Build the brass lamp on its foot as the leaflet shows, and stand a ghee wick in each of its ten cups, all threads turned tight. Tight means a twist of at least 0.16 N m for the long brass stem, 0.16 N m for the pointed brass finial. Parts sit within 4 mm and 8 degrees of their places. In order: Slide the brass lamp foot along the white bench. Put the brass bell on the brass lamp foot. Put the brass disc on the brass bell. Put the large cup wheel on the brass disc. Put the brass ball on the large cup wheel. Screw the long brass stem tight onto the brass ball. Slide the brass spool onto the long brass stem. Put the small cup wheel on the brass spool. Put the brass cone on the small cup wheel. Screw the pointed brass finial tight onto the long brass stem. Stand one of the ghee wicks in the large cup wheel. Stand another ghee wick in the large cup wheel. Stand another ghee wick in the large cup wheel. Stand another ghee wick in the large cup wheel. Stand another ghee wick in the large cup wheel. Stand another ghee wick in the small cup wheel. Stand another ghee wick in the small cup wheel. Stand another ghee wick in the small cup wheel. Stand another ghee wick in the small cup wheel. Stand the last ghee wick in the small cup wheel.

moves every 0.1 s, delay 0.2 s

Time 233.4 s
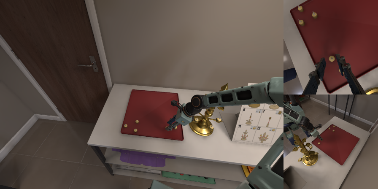C544 R549663352468594510529499596036e602538290

R500486500500468492500
R499487500501469492503
R497489501502472492500e490497509
R496492502503474493500e491499508
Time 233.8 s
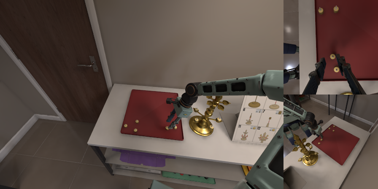C544 R549656352478598496482500598036e599537294

R497501503503474494500e491502510
R497508503504473494500
R498513502505472494500
R499513500506472494500e496504508
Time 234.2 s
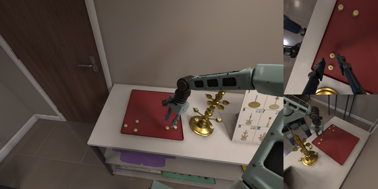C544 R548655353491599494444500583039e595538298

R500510500505478496500e499504505
R500507500503486498500
R500504500501492499500
R500502500501496499500
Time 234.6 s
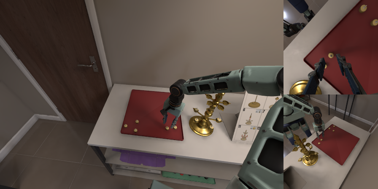C544 R547660354500600499418500557039e594539301

hold
R500500500500500500500
hold
hold
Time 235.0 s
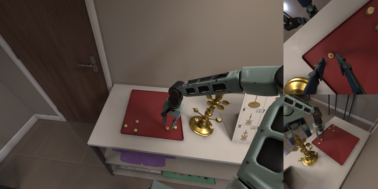C544 R547661354501600500415501552039e593539301

R500505500
R500511500
R499517500
R499520500
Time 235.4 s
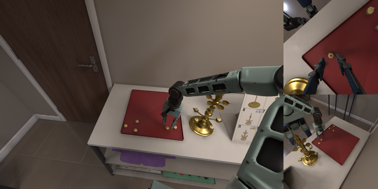C544 R547662354501600500415501552039e593540302

R499517500
R500513500e502509505
R500507499
hold
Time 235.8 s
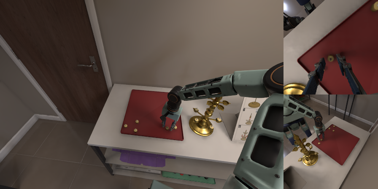C544 R547670354501600500415501552039e593545305

R500500500
hold
R500501500500500500481
R500500500
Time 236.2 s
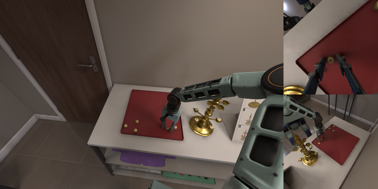C544 R547671354501600500415501552039e593545306

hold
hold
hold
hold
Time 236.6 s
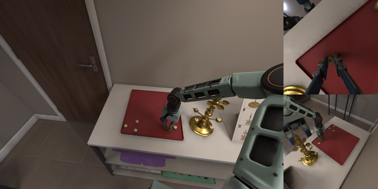C544 R547671354501600500415501552021e593545306

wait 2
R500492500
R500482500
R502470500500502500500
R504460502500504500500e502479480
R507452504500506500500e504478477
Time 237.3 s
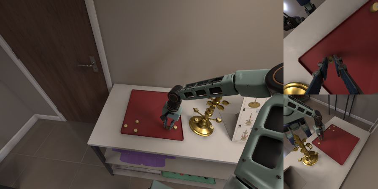C544 R547664354501600500415501553021e593540302

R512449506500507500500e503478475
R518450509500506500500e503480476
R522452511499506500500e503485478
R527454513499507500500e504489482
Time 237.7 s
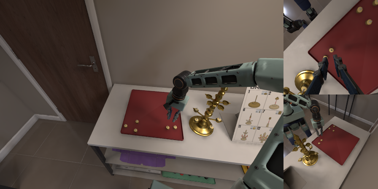C544 R552642356501600501420500560020e594531291

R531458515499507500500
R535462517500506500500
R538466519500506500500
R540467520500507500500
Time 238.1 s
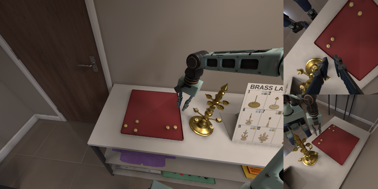C544 R565623362501600500427500568020e595527284

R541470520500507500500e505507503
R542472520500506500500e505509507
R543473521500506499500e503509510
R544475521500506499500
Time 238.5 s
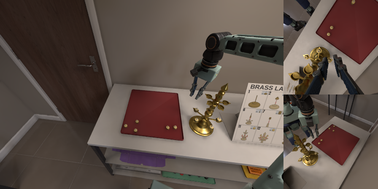C544 R583609370500600500434500575020e597528285

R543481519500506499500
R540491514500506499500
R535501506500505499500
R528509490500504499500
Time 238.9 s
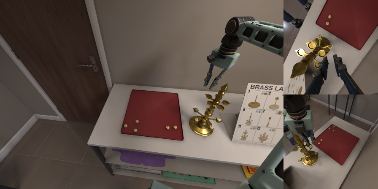C544 R602601378500600500441500581020e598534290

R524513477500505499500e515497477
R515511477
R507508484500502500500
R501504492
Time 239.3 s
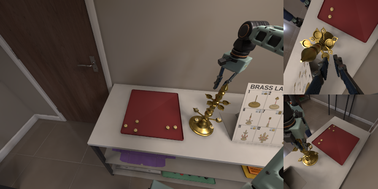C544 R612605370501600500446501584020e603534284

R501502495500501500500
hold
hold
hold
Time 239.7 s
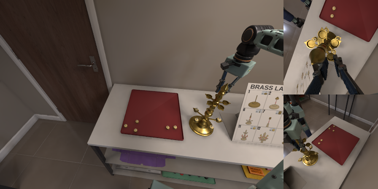C544 R612606368501600500447500585020e604532281

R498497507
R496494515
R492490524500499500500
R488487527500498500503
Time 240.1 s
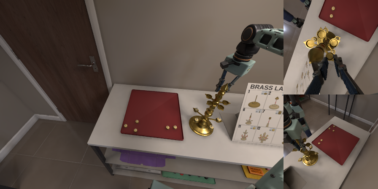C544 R611605371501600500447500585020e603533285

R481487521500497500500
R475491509500497499504
R469498496501497499500e495490494
R464506485501497500500e500486484
